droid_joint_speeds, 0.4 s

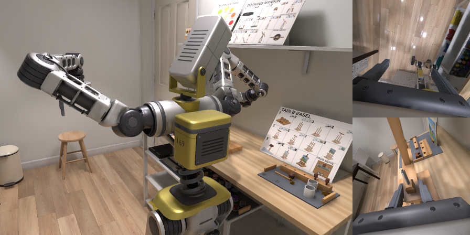R joints 139 17 98 118 -87 -93 53, 304 -516 279, 81 13 -57, 1 -98 -21, 36. L joints -20 126 35 105 125 -90 32, 382 315 329, 0 0 -100, 0 -100 0, 110. Torso joints 465. Base. Camera -670 494 612, 81 -52 -29, -53 -85 3

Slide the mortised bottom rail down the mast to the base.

[-0.27, 0.34, 0.48, 0.17, 0.34, 0.18, -0.58, 0.77, 0.00, 0.00, 0.00, 0.00, 0.00, 0.00, 0.00, 0.00, 0.000, 0.000, 0.000, 0.000]
